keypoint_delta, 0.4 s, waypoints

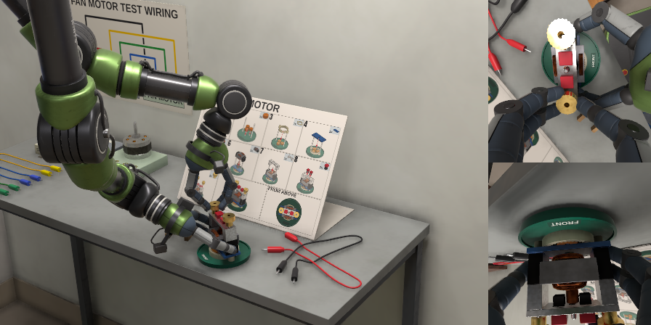R -80 809 1485, 73 59 33, -42 0 91, 83, tips 0 -51 145, 12 50 145, -12 50 146. L -92 742 1520, 7 100 1, -96 7 -28, 13, tips 0 15 144, 12 -15 146, -12 -16 146. Base. Camera 855, -1 39 92, 100 4 0

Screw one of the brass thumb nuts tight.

R500500499494499515505498488t500531497i500475499m500475498 L501499500490501497508500502t500504501i500495500m500495500 B500500500
